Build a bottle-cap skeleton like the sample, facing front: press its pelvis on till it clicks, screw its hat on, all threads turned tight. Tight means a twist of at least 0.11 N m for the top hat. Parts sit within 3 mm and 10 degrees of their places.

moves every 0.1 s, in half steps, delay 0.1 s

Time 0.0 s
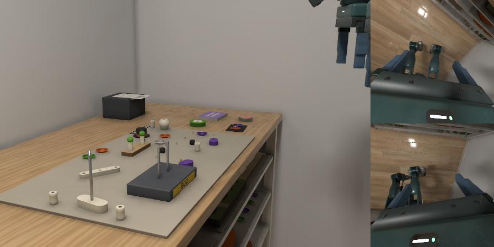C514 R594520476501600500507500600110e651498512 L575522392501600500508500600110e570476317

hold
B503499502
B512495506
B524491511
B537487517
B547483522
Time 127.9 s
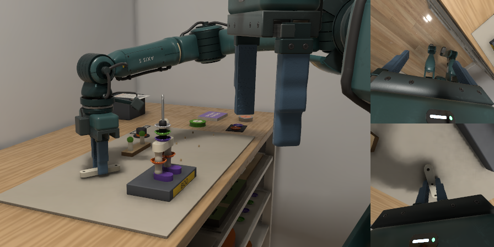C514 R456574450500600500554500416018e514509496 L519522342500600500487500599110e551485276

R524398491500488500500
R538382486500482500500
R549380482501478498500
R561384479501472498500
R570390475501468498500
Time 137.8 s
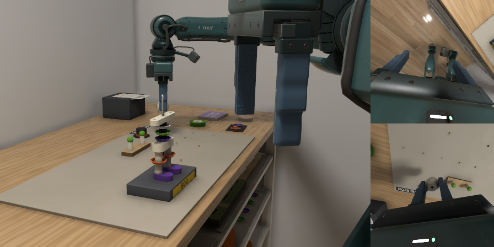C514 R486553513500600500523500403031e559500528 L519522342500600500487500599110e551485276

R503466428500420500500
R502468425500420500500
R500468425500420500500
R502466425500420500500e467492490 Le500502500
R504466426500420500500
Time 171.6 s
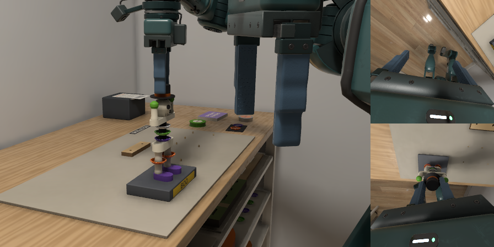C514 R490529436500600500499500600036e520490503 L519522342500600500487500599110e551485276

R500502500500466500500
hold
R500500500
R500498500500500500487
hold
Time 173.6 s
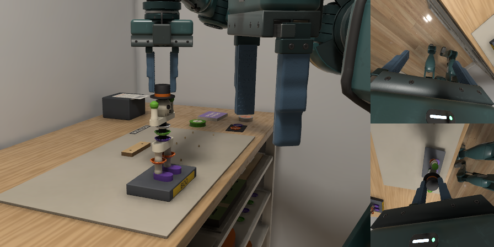C514 R490529436500600501599500485029e521487503 L519522342500600500487500599110e551485276

R499500498498614501500
R498500499498612501500
R498500499498612499500e504488501
R498500499498612499500
R498500499498612499500
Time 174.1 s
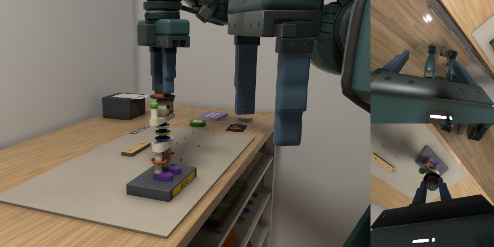C514 R490530436500600500548500412029e521485503 L519522342500600500487500599110e551485276

R498500499498612499500
R498500499500612500500
R498502499499612502500e504490501
R498502499498614501500
R498500499498614501500
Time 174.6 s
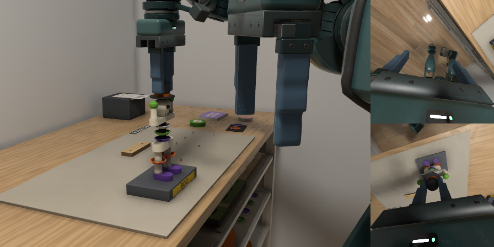C514 R490530436500600501451501413029e522483503 L519522342500600500487500599110e551485276

R498500501498612499500e506488502
R499500502498606499500
R499500502498596499500
R499500502500570500500
R500500500500534500500
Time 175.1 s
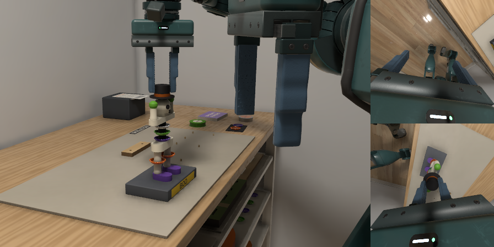C514 R490530436500600500400500497029e523480503 L519522342500600500487500599110e551485276

hold
R501500502
hold
R501500502500500500510
R501500502500500500507
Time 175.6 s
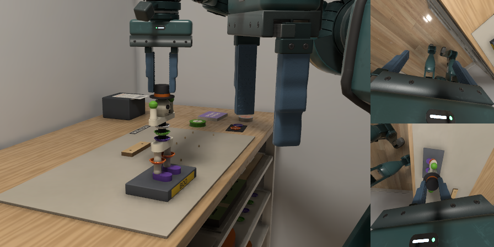C514 R490530436500600500400500506030e523480503 L519522342500600500487500599110e551485276

hold
hold
R501500498500480500500
R501500498500446500500
R500502500500416500500
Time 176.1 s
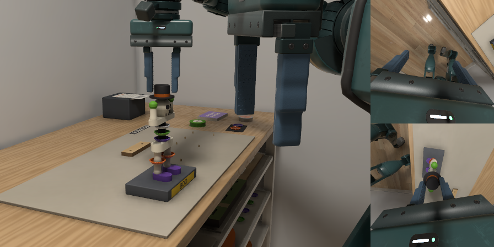C514 R490530436500600500400500501036e523481504 L519522342500600500487500599110e551485276

R498500499500398500500e498504499
R498500499501390502500
R500500500501388502500
R500500500500388500500
R500500500500388500500
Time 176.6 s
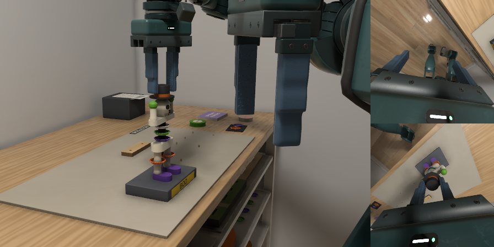C514 R490530436500600500444500417036e522483503 L519522342500600500487500599110e551485276

R500500500500388500500e498504499
R500500500501388502500
R500500500501388502500
R500502500500388500500
R499500502500388500500
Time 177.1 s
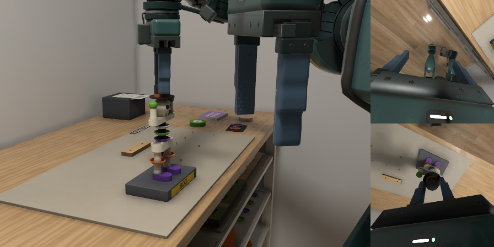C514 R490530436500600500541500409036e521486503 L519522342500600500487500599110e551485276

R500500500500388500500e500502500
R500500500502388501500
R500500500501388502500
R500500500500388500500
R500500500500388500500
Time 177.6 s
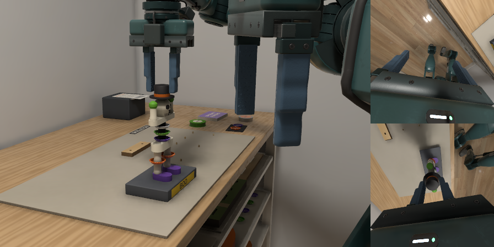C514 R490530436500600500597500477036e521487503 L519522342500600500487500599110e551485276

R500500500500388500500
R500500500500388500500e500500500
R500500500502388501500
R500500500501388502500
R500500500500388500500
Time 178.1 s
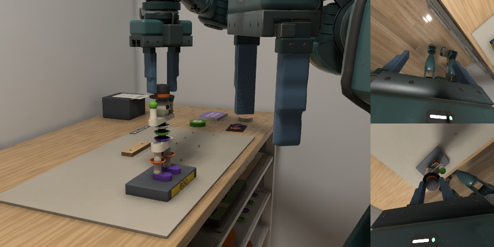C514 R490530436500600500564500577036e520489503 L519522342500600500487500599110e551485276

R500500500500388500500
R500500500500394500500
R500500500502404501500e498504499
R500500500502432501500
R500500500500466500500
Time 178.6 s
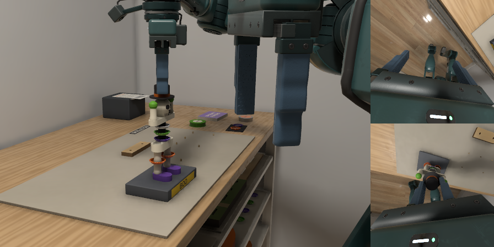C514 R490530436500600500477500597036e520491503 L519522342500600500487500599110e551485276

hold
hold
R500500500500502500488
hold
hold
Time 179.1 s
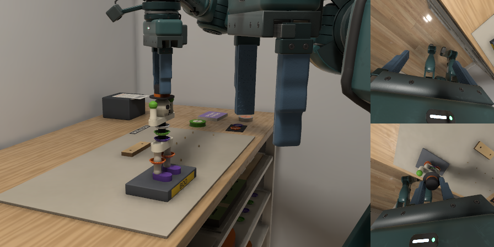C514 R490530436500600500469500595031e520491503 L519522342500600500487500599110e551485276

hold
R500500500500520500500
R500500500500554500493
R500500500500584500500
R500500500500600500500e504486501
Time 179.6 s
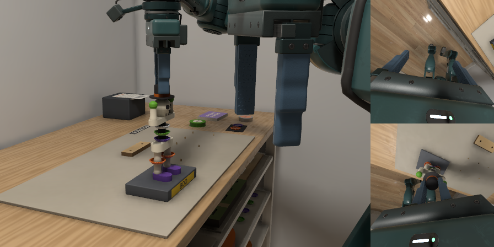C514 R490530436500600500486500599029e520491503 L519522342500600500487500599110e551485276

R500500500500608500500
R500500500498612499500
R500500500498612499500
R500500500498612499500
R500500500498612499500
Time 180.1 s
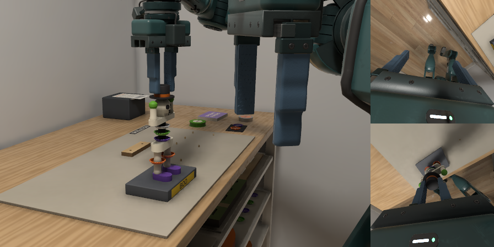C514 R490530436500600500580500561029e520489503 L519522342500600500487500599110e551485276

R500500500498612499500e503492503
R500500500498612499500
R500500500498612499500
R500500500498614499500e504490501
R502500501498612499500
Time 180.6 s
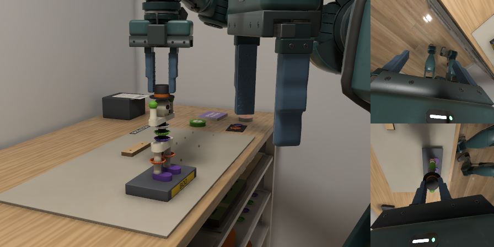C514 R490530436500600500594500465029e521487503 L519522342500600500487500599110e551485276

R502500501498612499500
R502500501498612499500
R502500501498612499500e504490501
R500500500498612499500
R501500498498612499500
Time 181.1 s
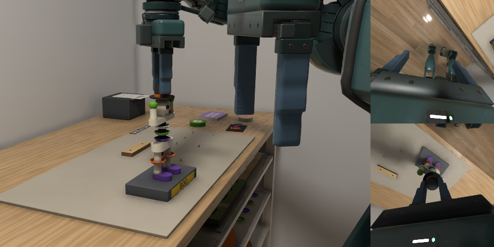C514 R490530436500600500529500404029e521485503 L519522342500600500487500599110e551485276

R502500499498612499500
R502500499498612499500e504490501
R501500498498612499500
R500500500498612499500
R500500500496612499500e506488502
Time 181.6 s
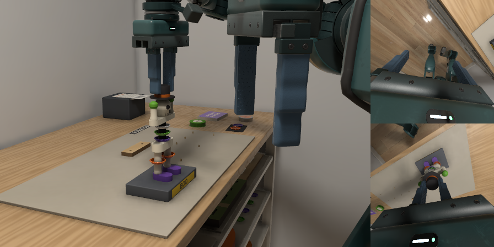C514 R490530436500600501427501432029e522482503 L519522342500600500487500599110e551485276

R500500500498606501500
R500500500498596501500
R500500500498570499500
R500500500498534501500
hold
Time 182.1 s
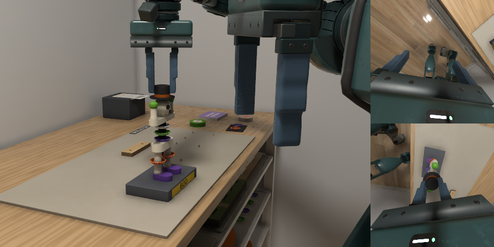C514 R490530436500600500400500502029e523481503 L519522342500600500487500599110e551485276

R500500500500500500500
hold
hold
R500500500500500500510
R500500500500500500507
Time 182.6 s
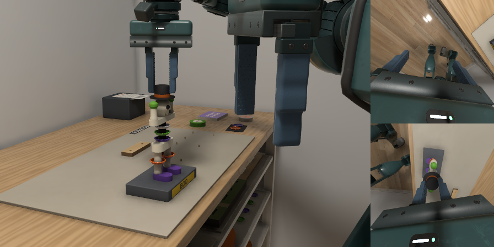C514 R490530436500600500400500505029e523481503 L519522342500600500487500599110e551485276

hold
hold
R500500500500480500500
R500500500500446500500
R500500500499416502500
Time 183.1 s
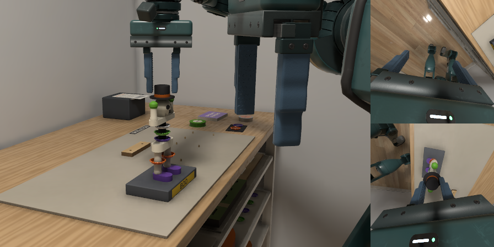C514 R490530436500600500400500495036e523481503 L519522342500600500487500599110e551485276

R500500500499398502500e500504500
R500500500502392501500
R500500500502390501500
R500500500500388500500
R500500500499388502500
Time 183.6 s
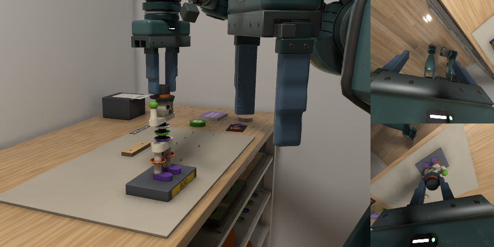C514 R490530436500600500444500417036e522483503 L519522342500600500487500599110e551485276

R500500500499388502500e498506499
R500500500502388501500
R500500500502388501500
R500500500500388500500
R500500500500388500500e499506502
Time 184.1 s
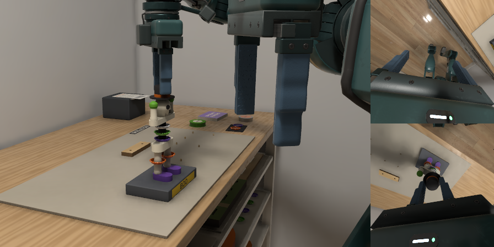C514 R490530436500600500541500409036e521485503 L519522342500600500487500599110e551485276

R498500499499388502500
R500500500499388502500
R500500500502388501500
R500500500502388501500e498504499
R500502500500388500500
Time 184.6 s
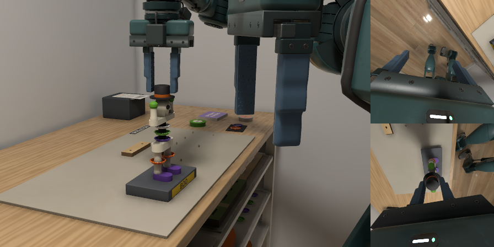C514 R490530436500600500600500496036e520488503 L519522342500600500487500599110e551485276

R500500500500388500500
R499500502500388500500
R500500500502388501500e498506499
R500500500502388501500
R500500500500388500500
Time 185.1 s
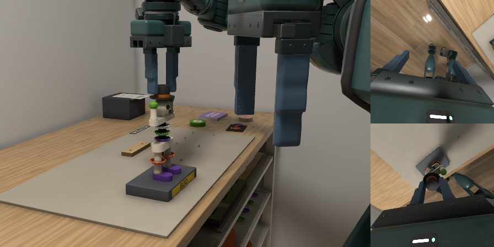C514 R490530436500600500564500577036e520489503 L519522342500600500487500599110e551485276

R500500500500390500500e500502500
R500500500500396500500
R500500500500404500500
R500500500500430500500
R500500500500466500500
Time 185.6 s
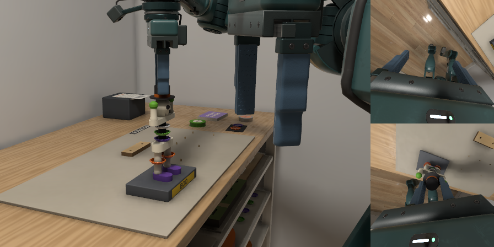C514 R490530436500600500474500596036e520491503 L519522342500600500487500599110e551485276

hold
R500500500
R500500500500502500488
hold
hold
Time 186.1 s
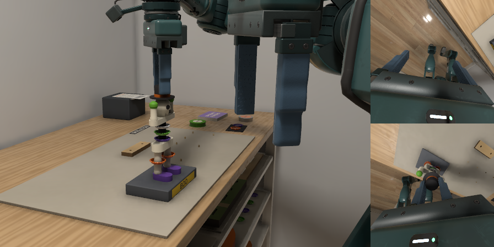C514 R490530436500600500470500595029e520491503 L519522342500600500487500599110e551485276

hold
R499500502500518500500
R499500502500554500493
R499500502500584500500
R499500502500602500500e502492501
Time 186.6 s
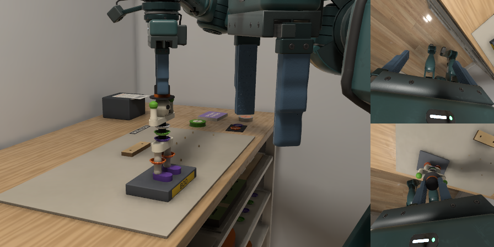C514 R490530436500600500495500600029e520491503 L519522342500600500487500599110e551485276

R500500500500610500500
R500500500500612500500
R499500502500612500500e504486501
R499500502498612499500
R500500500498612499500
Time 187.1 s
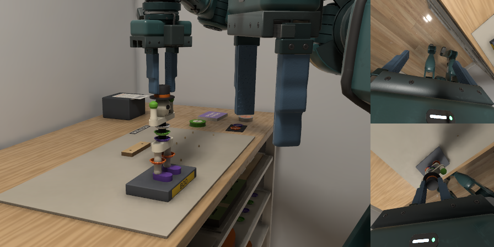C514 R490530436500600500580500560029e520489503 L519522342500600500487500599110e551485276

R500500500500612500500
R500500500500612500500
R500500500498612499500
R500500500498612499500e505488504
R500500500498612499500
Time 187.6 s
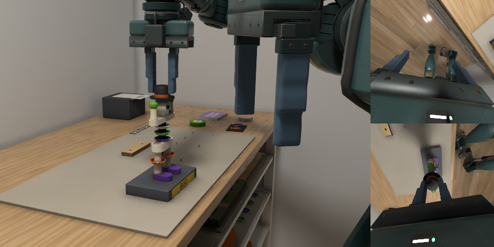C514 R490530436500600500593500464029e521488503 L519522342500600500487500599110e551485276

R500500500498612499500
R500500500498612499500
R500500500498612499500
R500500500498612499500e504488501
R500500500498612499500
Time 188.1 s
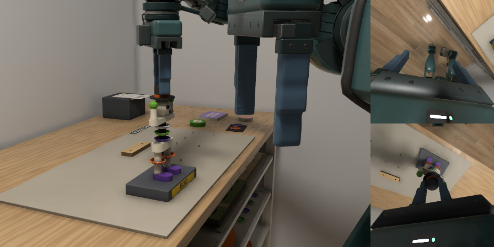C514 R490530436500600501519501402029e521485503 L519522342500600500487500599110e551485276

R500500500498612499500
R500500500498612499500
R500500500498612499500
R500500500498612499500e506488502
R500500500498612501500
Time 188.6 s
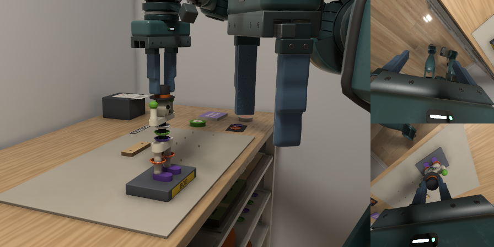C514 R490530436500600501420501440029e522482503 L519522342500600500487500599110e551485276

R500500500498606501500
R500500500498594501500
R500500500498568501500
R500500500498534499500
hold
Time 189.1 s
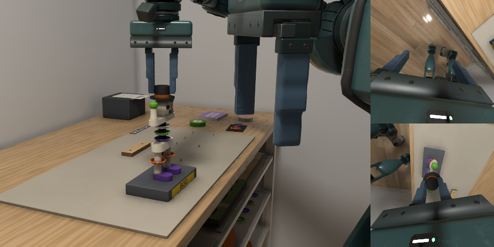C514 R490530436500600500400500505029e522481503 L519522342500600500487500599110e551485276

hold
hold
hold
R500500500500500500510
R500500500500500500507
hold
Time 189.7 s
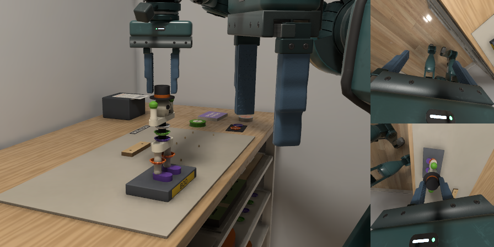C514 R490530436500600500400500506038e522481503 L519522342500600500487500599110e551485276

hold
R500500500499480502500
R500500500499446502500e502496501
R500500500500416500500
R500500500502398501500
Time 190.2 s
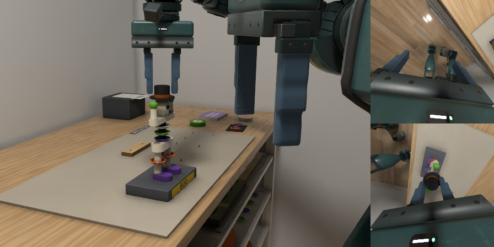C514 R490530436500600500404500472036e523481503 L519522342500600500487500599110e551485276

R500500500502392501500
R500500500500390500500
R500500500500388500500
R500500500499388502500
R500500500499388502500e500504500
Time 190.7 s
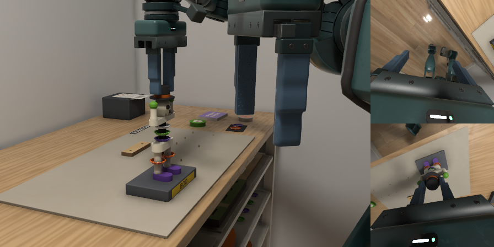C514 R490530436500600500462500408036e522484503 L519522342500600500487500599110e551485276

R500500500502390501500
R500500500502390501500
R500500500500388500500
R499500502500388500500
R500500500499388502500e500502500
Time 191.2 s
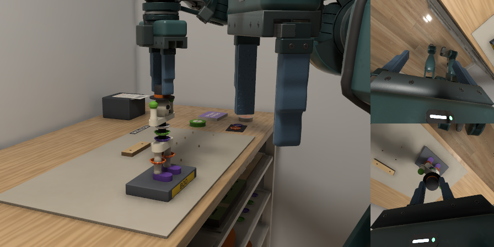C514 R490530436500600500558500418036e521486503 L519522342500600500487500599110e551485276

R500502500501388502500
R500500500502388501500
R500500500500390500500
R500500500500390500500
R500500500500388500500e498506499
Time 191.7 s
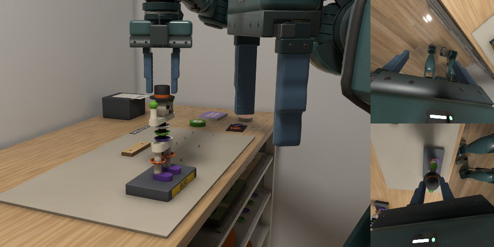C514 R490530436500600500600500505036e521488503 L519522342500600500487500599110e551485276

R500500500502388501500
R500500500502388501500
R500500500500388500500
R500500500500390500500e500502500
R500500500500390500500
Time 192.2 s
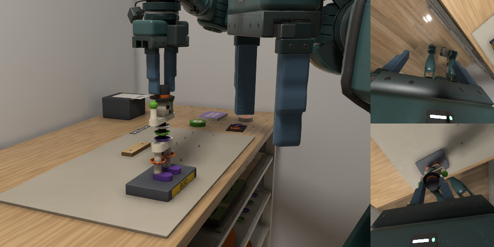C514 R490530436500600500549500587036e520490503 L519522342500600500487500599110e551485276

R500500500500394500500
R500500500500404500500
R500500500500432500500
R500500500500466500500
hold
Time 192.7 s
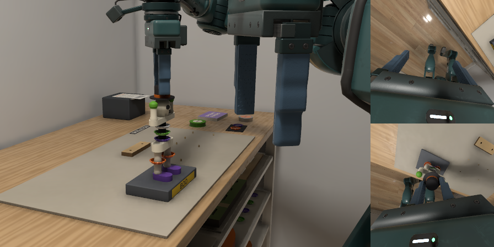C514 R490530436500600500472500596036e520492503 L519522342500600500487500599110e551485276

hold
R500500500500502500484
hold
hold
hold
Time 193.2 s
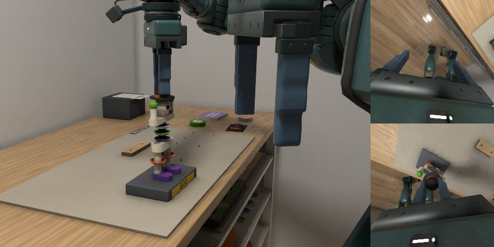C514 R490530436500600500472500596028e520492503 L519522342500600500487500599110e551485276

R499500502500518500500
R499500502500552500500
R499500502500582500500e504486501
R500500500500598500500
R500500500500606500500
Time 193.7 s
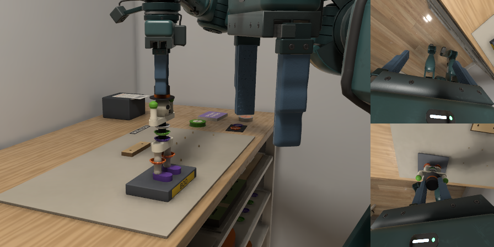C514 R490530436500600500513500599028e520491503 L519522342500600500487500599110e551485276

R500500500500608500500
R500500500500608500500
R500500500500608500500
R500500500498608499500
R500500500498608499500e505486504
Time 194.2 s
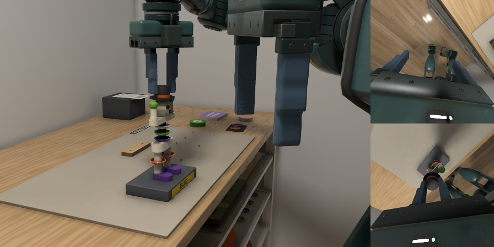C514 R490530436500600500589500545028e520489503 L519522342500600500487500599110e551485276

R500500500498608499500
R500500500498610499500
R500500500498610499500
R500500500498608499500
R500500500498608499500
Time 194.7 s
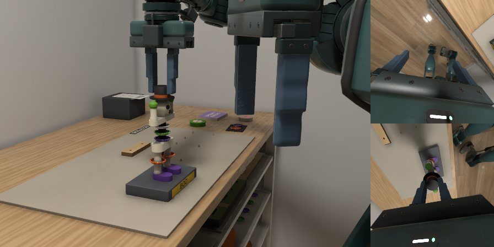C514 R490530436500600500582500442028e521487503 L519522342500600500487500599110e551485276

R500500500498608499500e504488501
R500500500498608499500
R500500500498608499500
R500500500498606499500
R500500500498600499500
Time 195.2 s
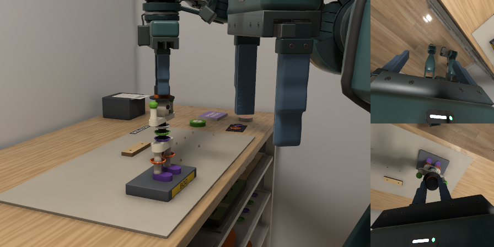C514 R490530436500600501508501400028e521485503 L519522342500600500487500599110e551485276

R500500500498592499500
R500502500498588499500e505492504
R500502500498580501500
R500502500498568501500
R500502500498556501500
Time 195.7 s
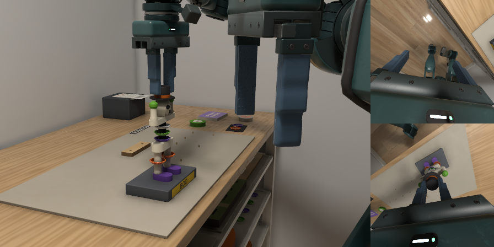C514 R490530436500600501435501424028e522483503 L519522342500600500487500599110e551485276

R500504500498546499500
R500504500498536499500
R500504500498526501500
R500504500498516501500
R500504500500510500500
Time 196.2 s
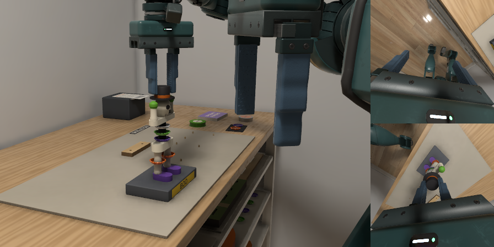C514 R490530436500600500413500451028e522483503 L519522342500600500487500599110e551485276

R500504500500506500500
hold
R500504500499502502500
R500504500499504502500
hold
